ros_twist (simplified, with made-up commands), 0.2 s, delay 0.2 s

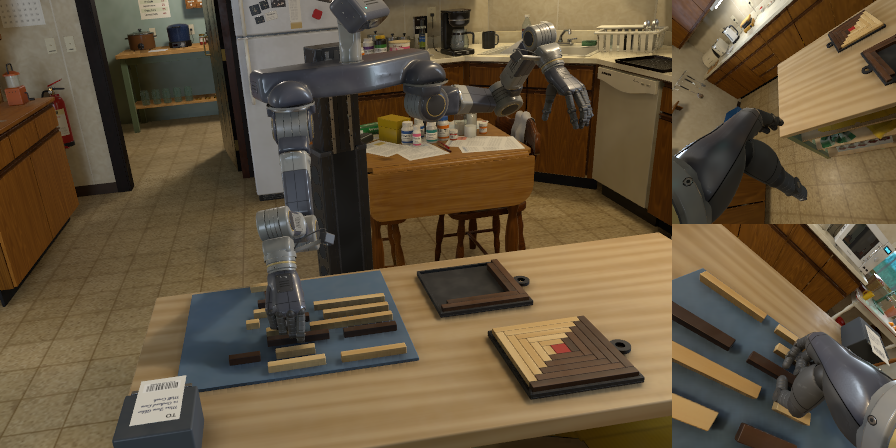R 601 -430 20, 0 3 -100, 95 -31 -1, 4, tips 18 33 107, 19 59 108, 6 44 67, -10 41 60, -22 41 54. L 393 432 284, 0 0 -100, -100 0 0, 96, tips 15 12 123, 21 -106 124, 4 -106 125, -13 -107 122, -28 -104 102. Base. Camera 1614 -761 696, -85 36 -38, 42 90 -8

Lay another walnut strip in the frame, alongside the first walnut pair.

right_twist: {linear: {x: 0.009, y: 0.093, z: 0.047}, angular: {x: 0.00, y: 0.00, z: 0.00}}
right_gripper: {position: 0.000}
right_thumb: {thumb_x: 0.000, thumb_y: 0.000, thumb_z: 0.000}
right_index: {index_x: 0.000, index_y: 0.000, index_z: 0.000}
right_middle: {middle_x: 0.000, middle_y: 0.000, middle_z: 0.000}
right_ring: {ring_x: 0.000, ring_y: 0.000, ring_z: 0.000}
right_little: {little_x: 0.000, little_y: 0.000, little_z: 0.000}
left_twist: {linear: {x: 0.000, y: 0.000, z: 0.000}, angular: {x: 0.00, y: 0.00, z: 0.00}}
left_gripper: {position: 0.096}
left_thumb: {thumb_x: 0.000, thumb_y: 0.000, thumb_z: 0.000}
left_index: {index_x: 0.000, index_y: 0.000, index_z: 0.000}
left_middle: {middle_x: 0.000, middle_y: 0.000, middle_z: 0.000}
left_ring: {ring_x: 0.000, ring_y: 0.000, ring_z: 0.000}
left_little: {little_x: 0.000, little_y: 0.000, little_z: 0.000}
cmd_vel: {linear: {x: 0.000, y: 0.000}, angular: {z: 0.00}}
